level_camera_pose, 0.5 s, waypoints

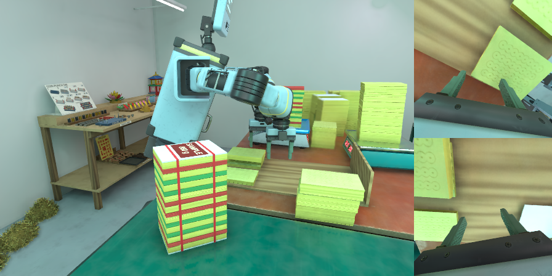R 296 373 1025, 0 100 -3, 100 0 -5, 76. L 248 372 1187, -1 100 1, -100 -1 5, 75. Base. Camera 464, 0 27 96, 100 2 0
R574593506500600497600500495076 L562593547499600501400499505075 B500500500

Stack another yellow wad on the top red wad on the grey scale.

B442484358
